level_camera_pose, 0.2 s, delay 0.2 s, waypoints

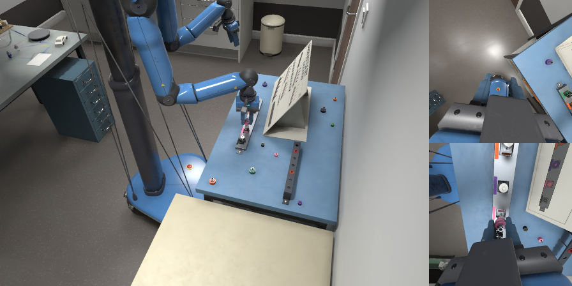R 102 937 1064, 0 100 0, 100 0 -5, 24. L 70 838 1595, 22 97 11, 44 0 -90, 40. Base. Camera 1067, -3 71 71, 100 4 0
R525734516500600500600500495024 L518710649522597511544500410040 B500500500

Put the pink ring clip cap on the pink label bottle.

R526739516500600500600500495000
